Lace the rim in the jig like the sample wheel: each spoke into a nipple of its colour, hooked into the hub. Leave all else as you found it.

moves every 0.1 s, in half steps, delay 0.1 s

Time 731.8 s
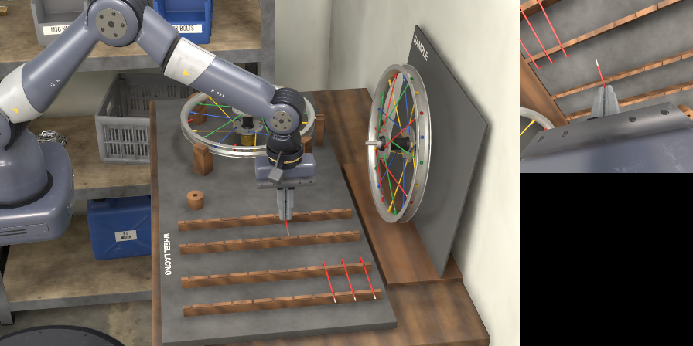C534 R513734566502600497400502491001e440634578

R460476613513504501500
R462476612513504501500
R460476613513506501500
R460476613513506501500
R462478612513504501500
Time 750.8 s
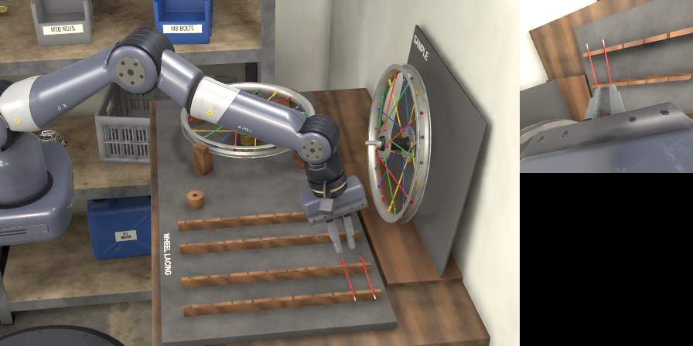C534 R542736537526596491405524480014e450651568

R506538470501510496500
R502522489
R500506497
hold
hold
hold
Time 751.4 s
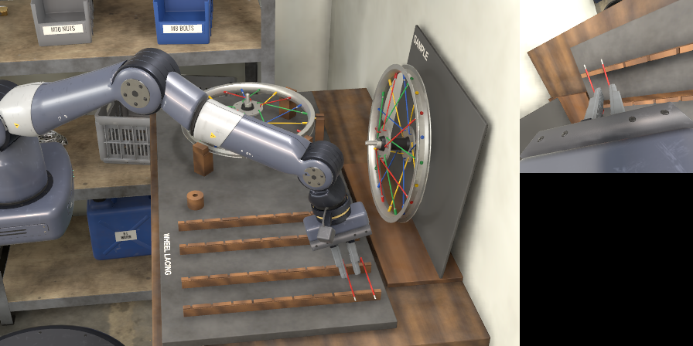C534 R544743531528596490404526487014e452659563

hold
R497498503
hold
R497498503
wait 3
R497512500
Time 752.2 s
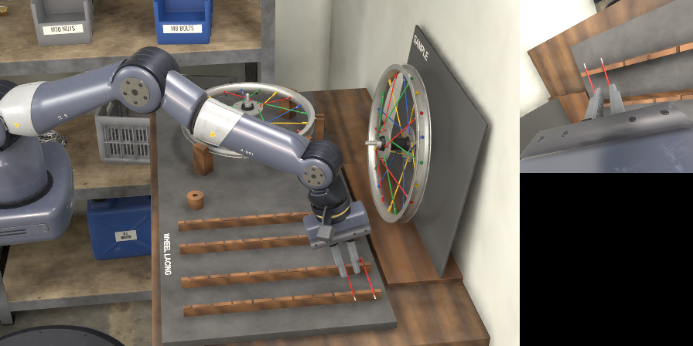C534 R544743532528596490404526487014e452659564

R497524500
R497526500
R499518499
hold
R497502500
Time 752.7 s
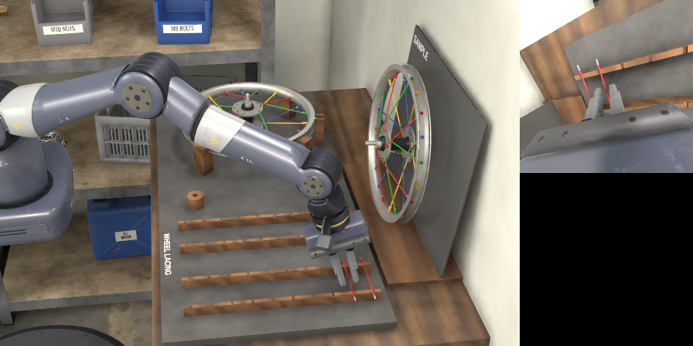C534 R544749531528596490404526487014e453661563

hold
R499498501
R500498500500500500486
hold
R497498500
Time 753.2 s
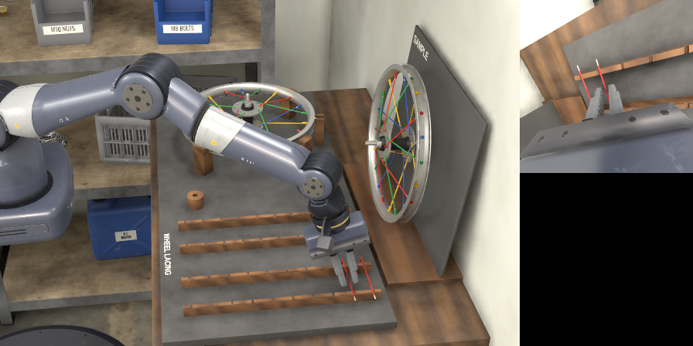C534 R544749531527596490404526487008e453661563

hold
R499494501
R499482501
R495466506500498500500
R485462522496486502500
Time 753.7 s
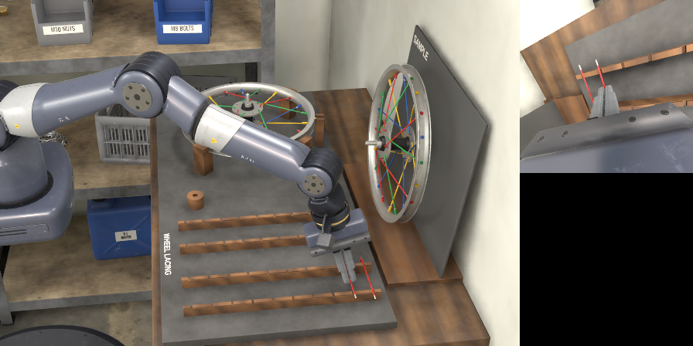C534 R544746532527596490404526487001e452661563

R476464543489468503500
R462468571482446505500
R450470590478428506500
R447470598475416509500
R448472594474412511500
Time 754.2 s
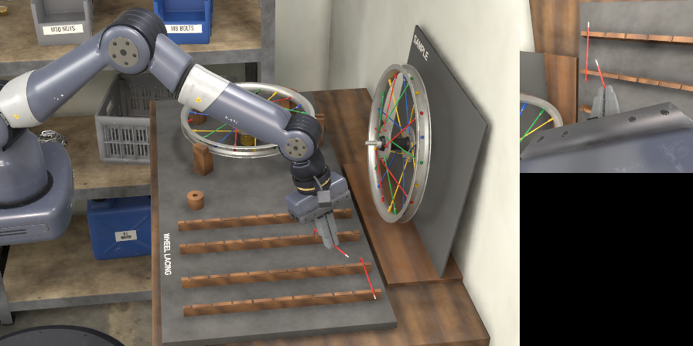C534 R534737551528595488425514435001e444640575

R450474590474412511500
R452476584474412511500
R455476581472412512500
R458474578472412512500
R458472578474412511500
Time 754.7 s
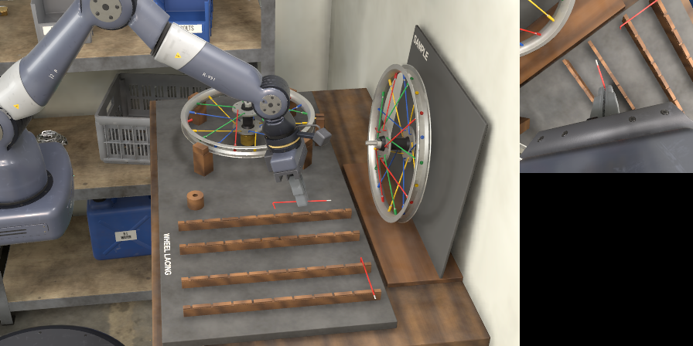C534 R521730575528595487499486401001e434626587

R456474577474412511500
R457476572472412512500
R460474572472412512500
R460474572472412512500
R459476574474412514500
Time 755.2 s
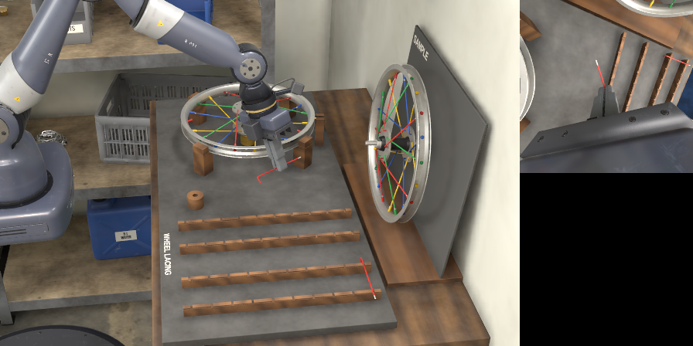C534 R511723595529594485573468440001e424618597

R459478574472412515500
R459476574471412514500
R459478574472414512500
R458480575472412515500
R459480577472412515500
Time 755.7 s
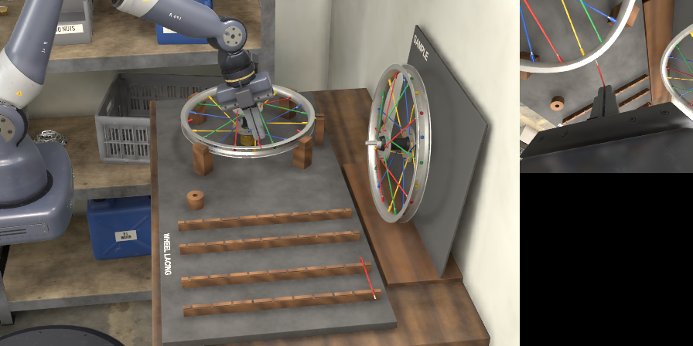C534 R501718614529594484595473514001e417614603

R458482575472412515500
R456484579472412515500
R454488582472412515500
R454494585472414515500
R452500590472414515500
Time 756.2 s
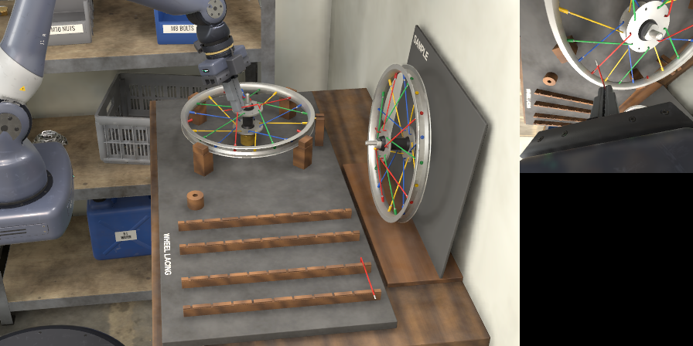C534 R489714637530594483553499585001e410612611

R450514592472416515500
R451528588475424515500
R459544574481440512500
R472554551488460508500
R487550526494480503500
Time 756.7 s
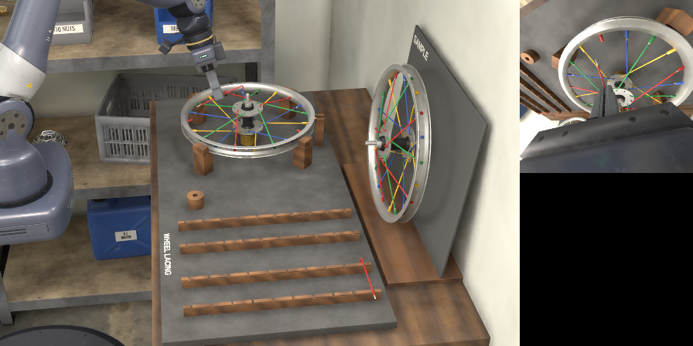C534 R477722660530593481488524596001e408615623

R493540510
R496522502501498501500
hold
hold
R500498497
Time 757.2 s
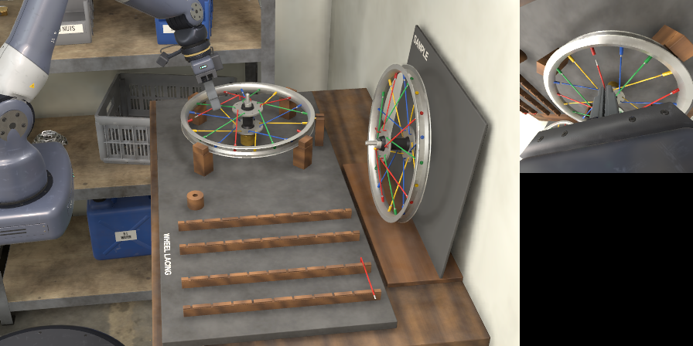C534 R476729662530594481481525595001e411619628

hold
hold
R500498497
R500498494
hold
R500500497
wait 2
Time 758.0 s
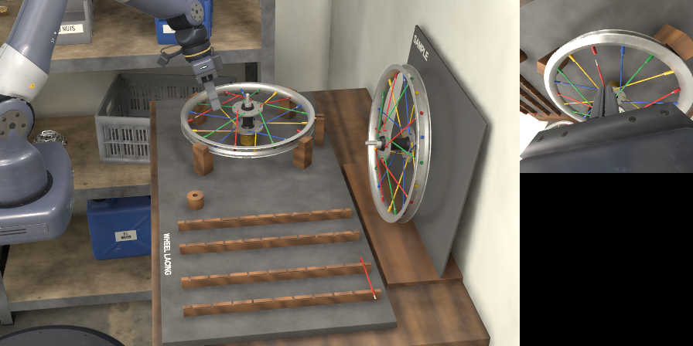C534 R476729662530594482481525595001e411619628

R497500497
R496504499
R496504499499500501500
R494504497
R494504497500500503500
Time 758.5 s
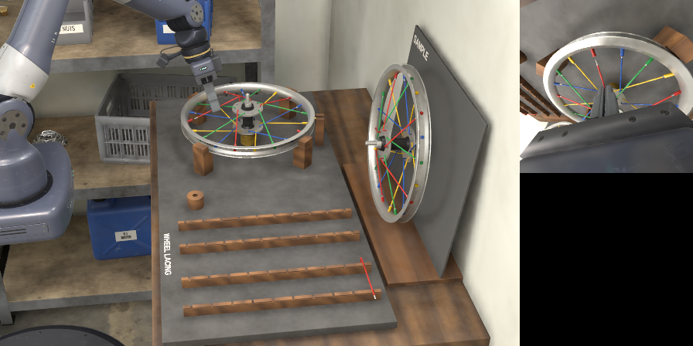C534 R475730662529594481481525595001e411619629

R493502496
R494500495
R494500497
R494500497
hold
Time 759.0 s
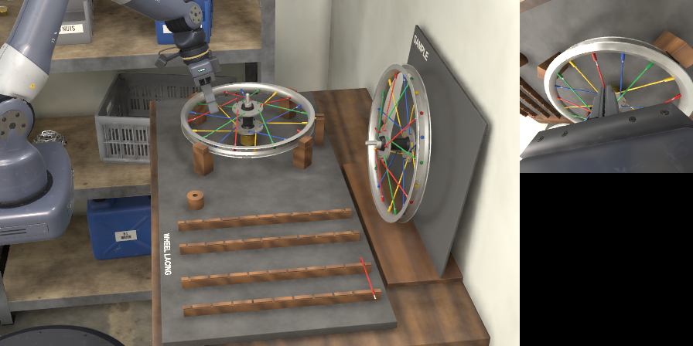C534 R474731662528594481481525595001e411619629

R496502496499500501500
R498502496500500503500
R500502497500500503500
hold
R499500499499500501500
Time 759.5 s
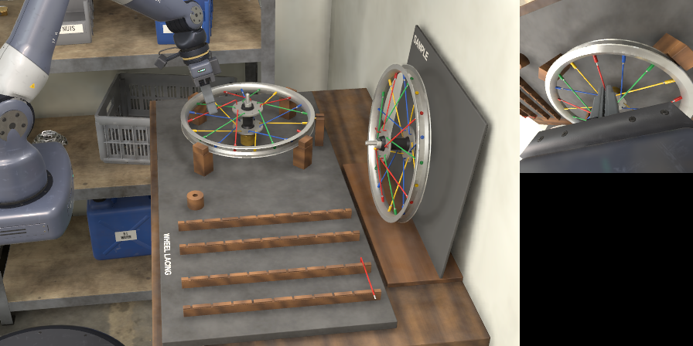C534 R473731661526594480480525595001e411619629

R499500499500500503500
R499500499500500503500
R500502497499500504500
R500502497499500504500
R499502499499500504500
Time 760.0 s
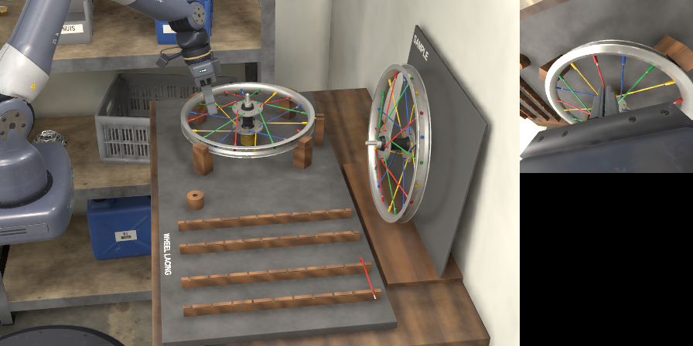C534 R473732661523595479480526595001e412620629

R499502499499500504500
hold
hold
R500500497500500500513
hold
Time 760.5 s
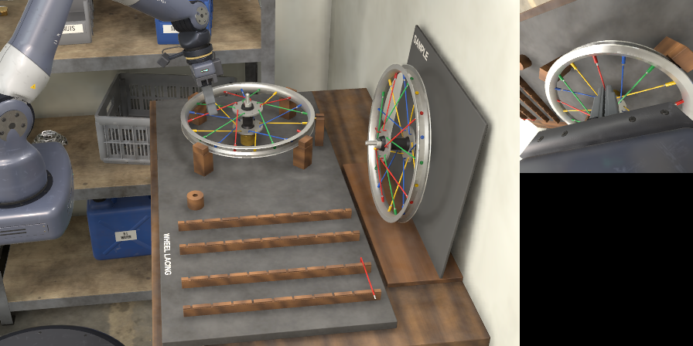C534 R473732661521595479479526594001e413621630

hold
hold
R499494499
R501478496501502499500
R507460487503508497500
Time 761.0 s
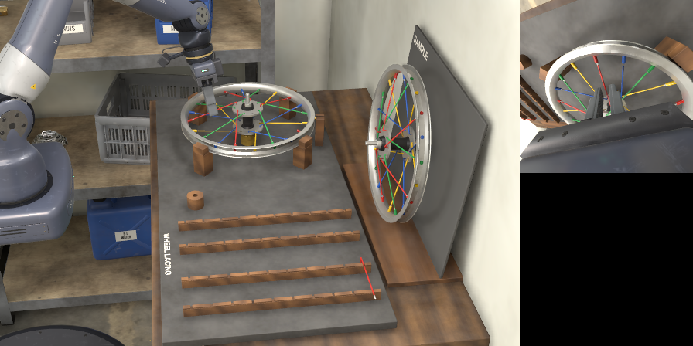C534 R473731661521595478479526594014e413621630

R520454464507526493500
R536458438511546488500
R548470416515566484500
R557482406519580479500
R560492403520588478500
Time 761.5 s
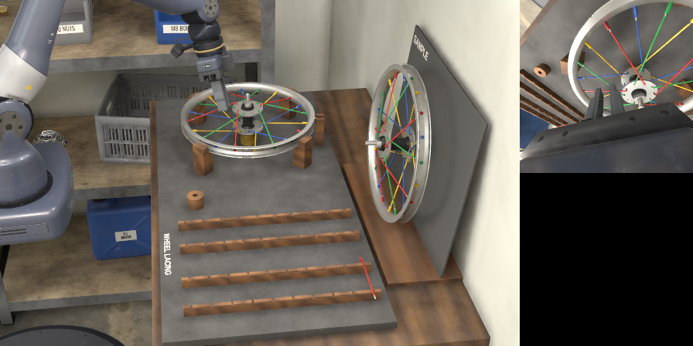C534 R483722647522595479521516596014e412616621

R556498405522590477500
R553504410520590475500
R549506415522590477500
R547508420522588477500
R548508422523588475500
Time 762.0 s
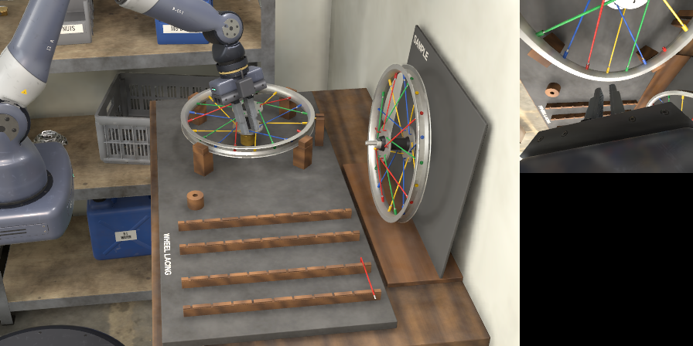C534 R498722622525594479587487547014e418616610

R547510423525588476500
R545512425525588476500
R545512425526588475500
R545514425526590475500
R544512426527588476500
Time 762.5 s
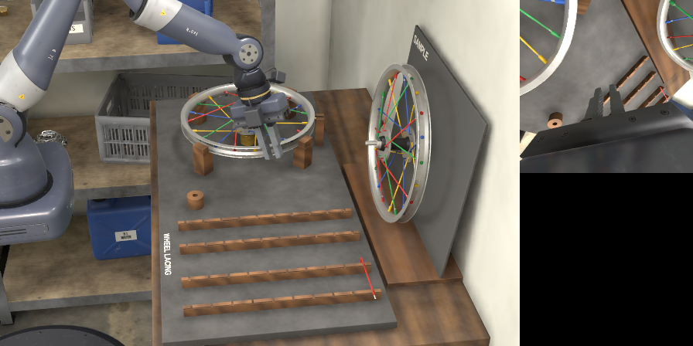C534 R511726601529593479586465463014e425620602

R545514425527588476500
R545514425527588476500
R545514425529588478500
R545514425530586476500
R545514425530586476500
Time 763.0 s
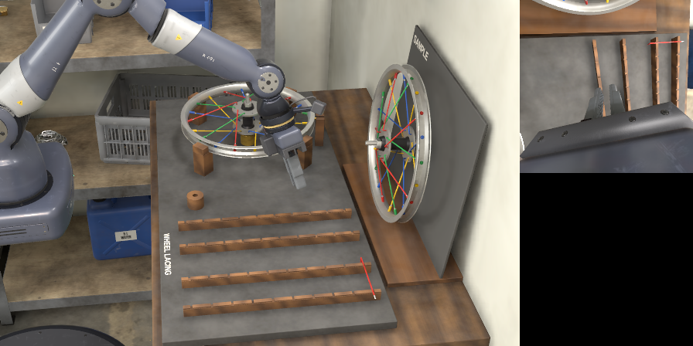C534 R523730581531593479520472406014e434626593

R547514423530586476500
R549514418530588476500
R549514418530586476500
R552516415533586476500
R555516409533586476500
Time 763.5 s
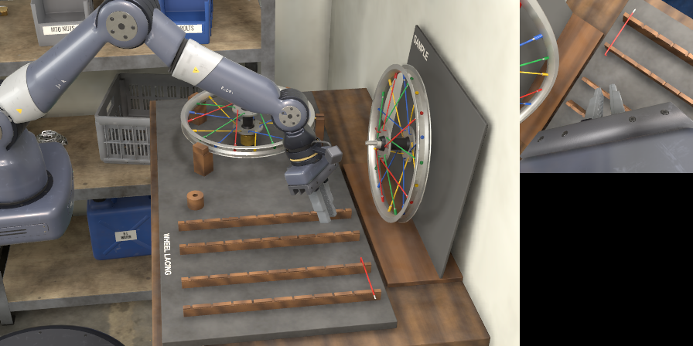C534 R537735559534592479441504419014e443636582

R557516403533584476500
R555518412528574479500
R548522422525562482500
R535524445518542487500
R521524462510526493500
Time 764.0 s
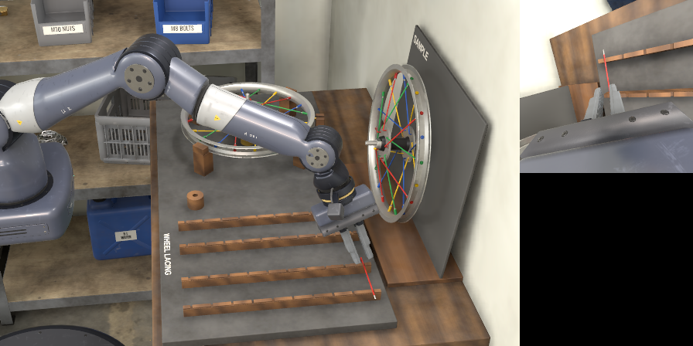C534 R551740535537591479408533479014e452655570

R509514484503512497500
hold
hold
hold
hold
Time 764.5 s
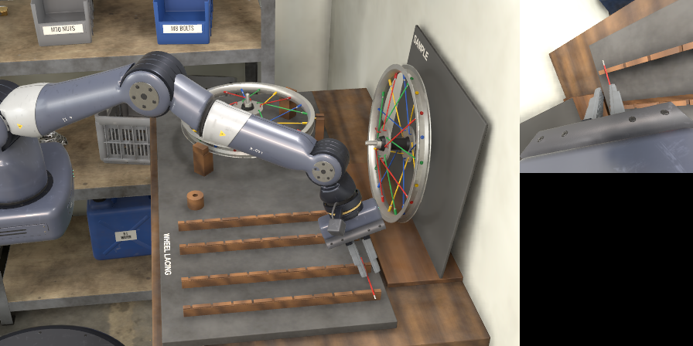C534 R553743532537590479407535488014e454662567

hold
hold
R497496503
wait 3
R497512500
R497524500
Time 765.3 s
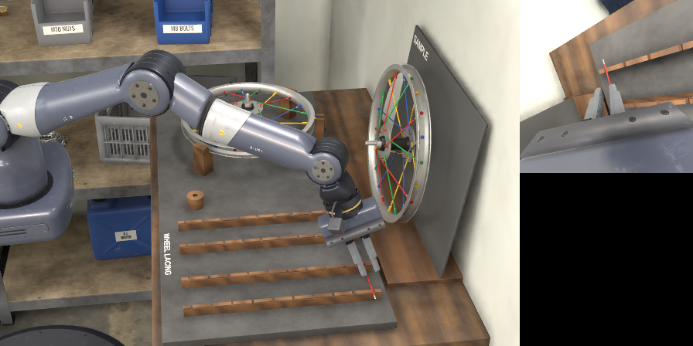C534 R553743533537590479407535487014e454662567

R497526500
R497518500
R497510500
hold
hold
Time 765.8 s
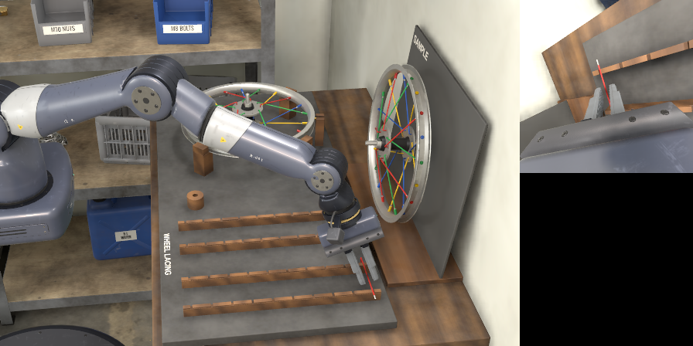C534 R553749533537590479407535487014e455665567

hold
R499498501501500499486
hold
hold
hold
R497488500
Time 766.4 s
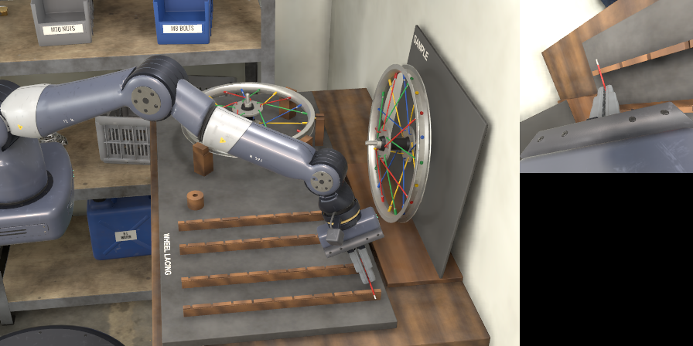C534 R553749533538590479407536488002e455664567

R497472500
R493462513499498501500
R486464533500494503500
R475466562503488506500
R465470588505482510500
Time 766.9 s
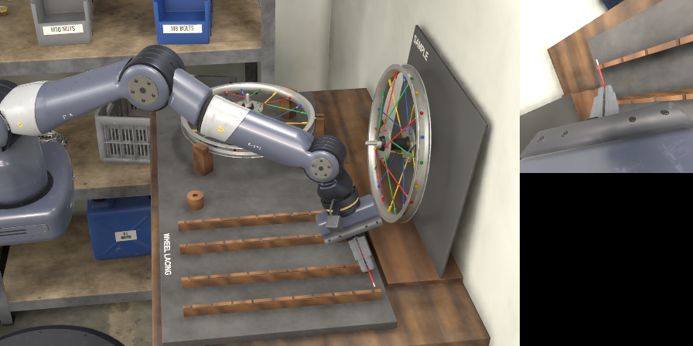C534 R552742536537591480407535486001e453659569

R457472608505478513500
R453476615505474513500
R453476615508472512500
R456476615509468514500
R455476616509466514500
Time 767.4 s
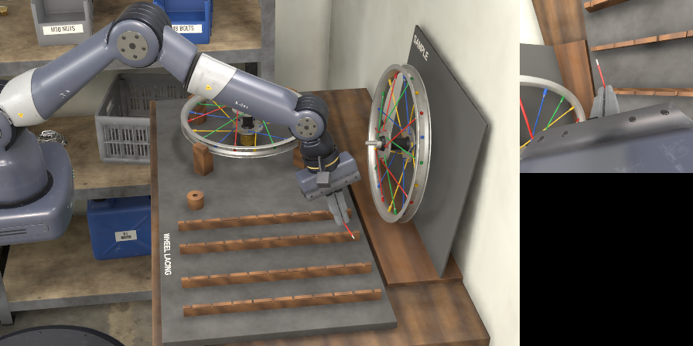C534 R541735564531595492409526467001e447643580

R453476618510466512500
R453474618512464511500
R455474616513464509500
R455476616514464508500
R453478618514464508500
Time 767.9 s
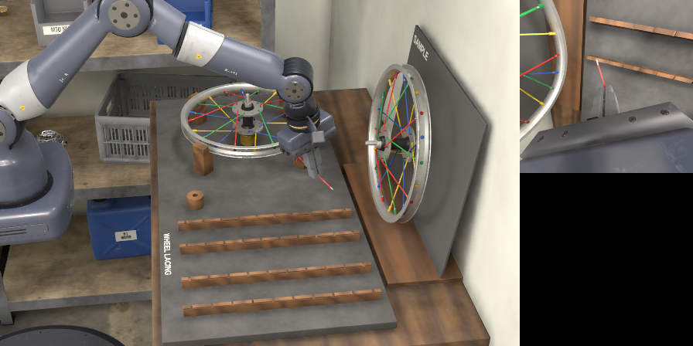C534 R530729596520598509422522442001e441634591

R453480618514466508500
R453484618514466505500
R453486618516468504500
R455492613514472502500
R459500603513476501500
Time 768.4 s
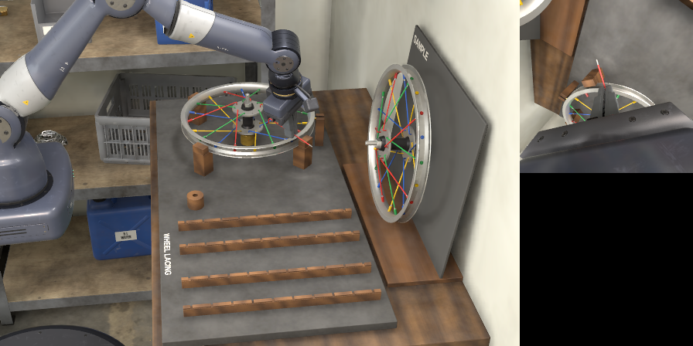C534 R517725629509596526443526422001e437629601

R462506591511480500500
R471514569508486500500
R483522542504492501500
R491520522503496500500
hold
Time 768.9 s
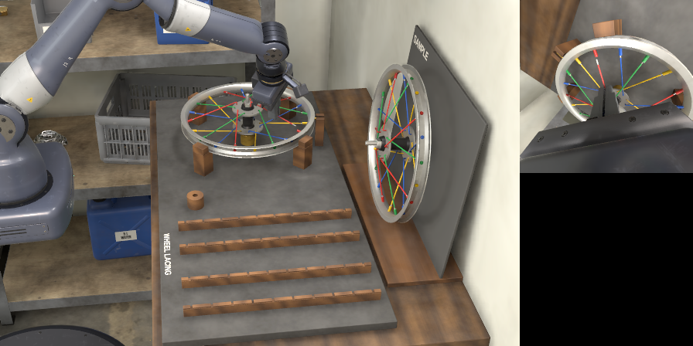C534 R509728650504594535456532416001e436630609

hold
hold
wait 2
R498498496
hold
hold
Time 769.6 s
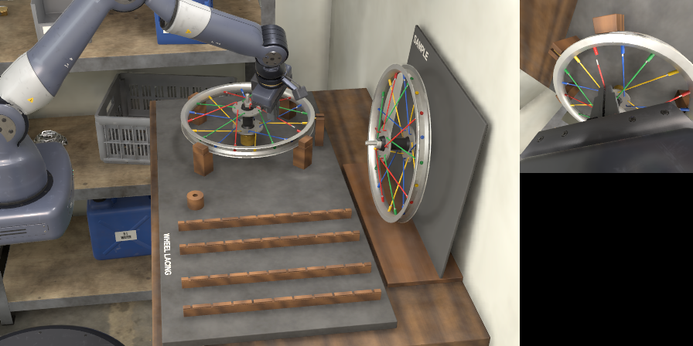C534 R509729651504594535456533416001e436631610

hold
R497500497
R497504497
R500506497501500499500
R503504497
R504502496
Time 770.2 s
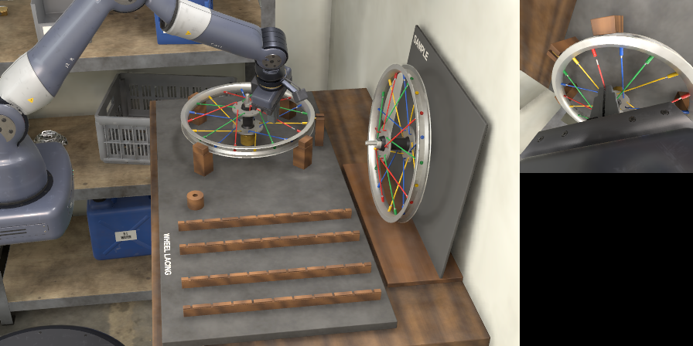C534 R509730651504593536456534417001e437631610

R503502497
R503500497
R503500497500500497500
R503500497
R500500497
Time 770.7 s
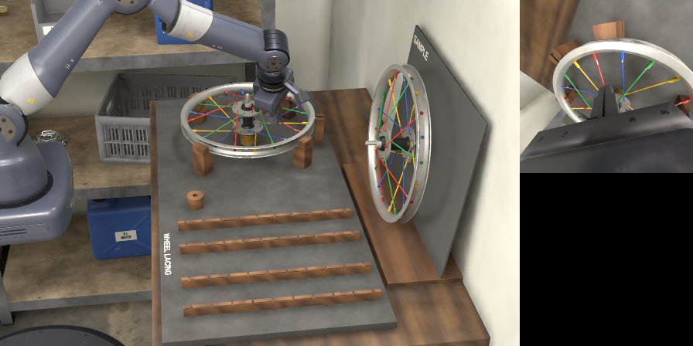C534 R510731650505593536457534417001e437632609

hold
R499500499500500497500
hold
R499500499499500499500
R499500499499500499500
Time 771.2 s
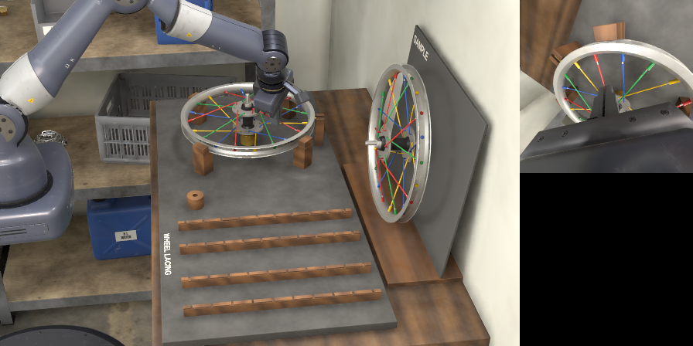C534 R511731650506593535457535416001e437631610

R499500499500500497500
R499500499500500497500
R499500499498500496500
R499502499498500496500
R499502499498500496500
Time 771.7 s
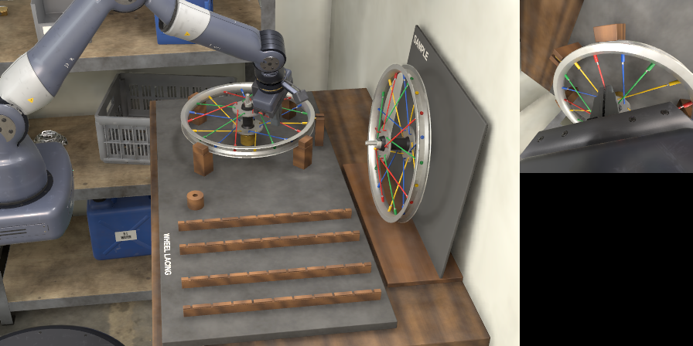C534 R511732650509593534458535416001e436631610

R497500497498500496500
R497500497
hold
hold
R499498499500500500513
hold
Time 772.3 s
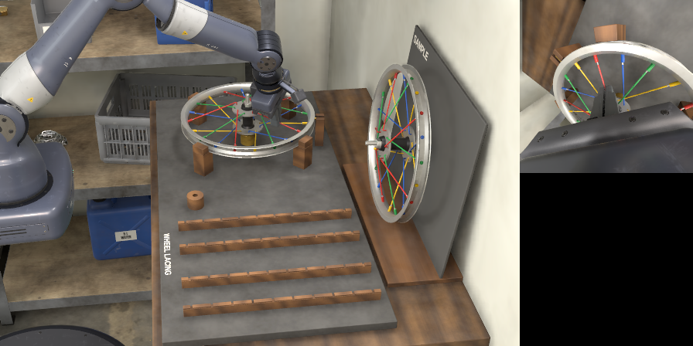C534 R511732650512594533459535416001e436630610

hold
hold
R499490499
R499474499
R497456497
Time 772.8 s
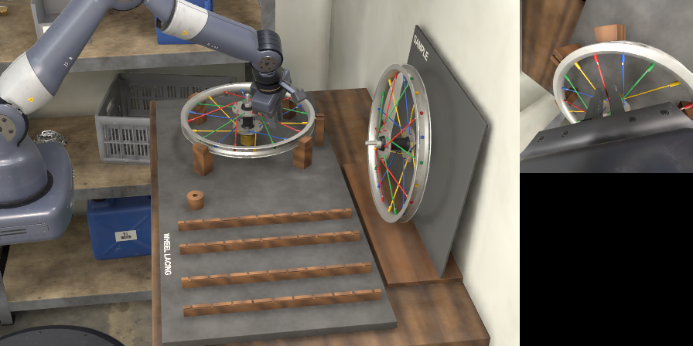C534 R511731650511594533459535416014e435629610

R497442497
R499450499
R499476499
hold
hold
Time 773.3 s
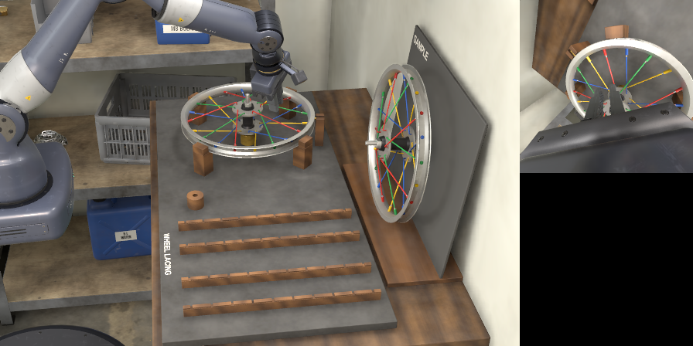C534 R511721650512594533459535416014e432626609

R493464490499502501540
R484430479494504503540
R469414460490510505540
R454418438486514509540
R442428419483518512540
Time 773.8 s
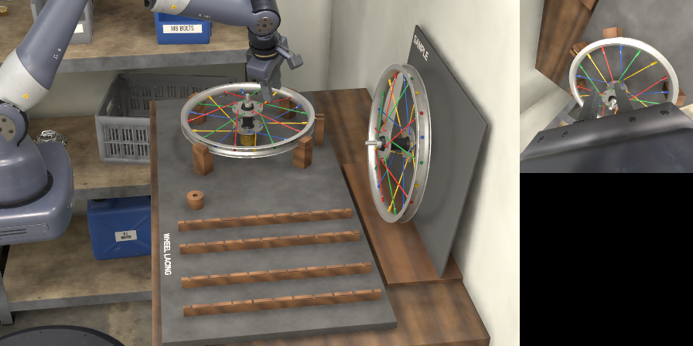C534 R506707644511595528454529416040e422618605

R431442406482520513540
R427454399482518511540
R425464398482516511540
R423470395483516509538
R425476398485516508500
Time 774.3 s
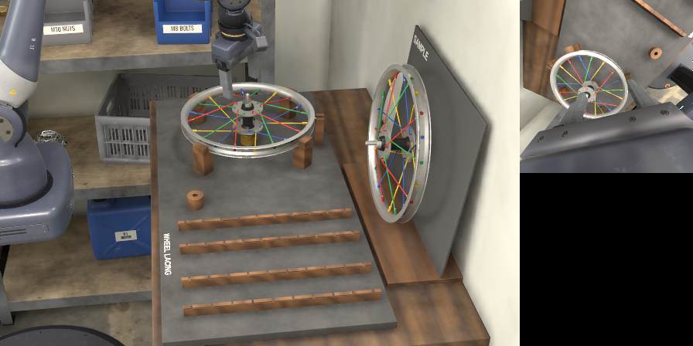C534 R490694621505599513439513422081e407609598

R434482409486514506500
R443488423489510506500
R457494441490506505500
R470496459494504503500
R486498479
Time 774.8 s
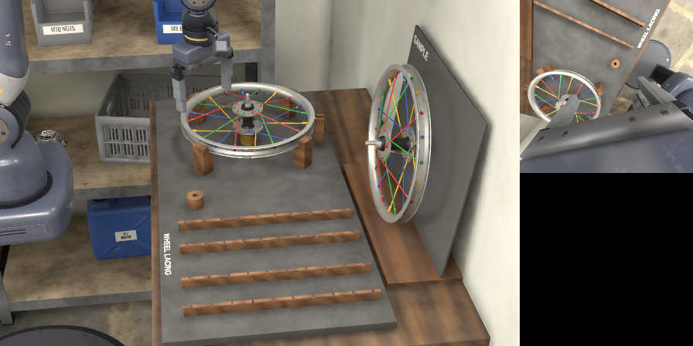C534 R473689599501600501430502428110e392604593

R495500493499502501500
hold
hold
hold
hold
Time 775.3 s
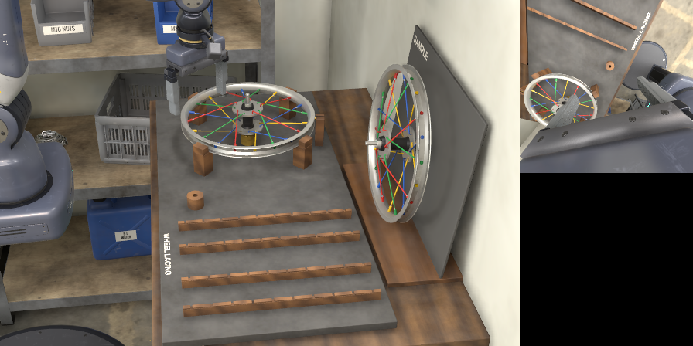C534 R472689596500600500429500429110e391603592

R500500500
hold
R500500500
hold
hold
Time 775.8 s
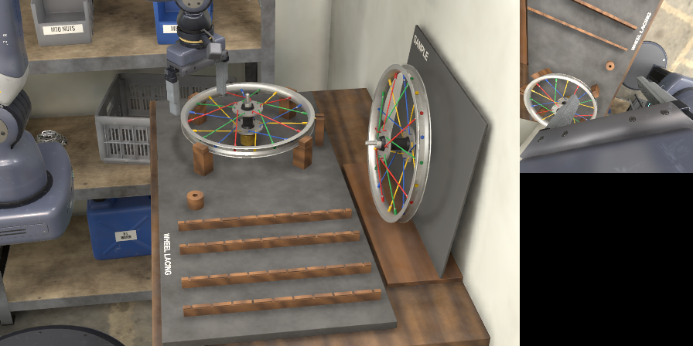C534 R472689596500600500429500429110e391603592

done
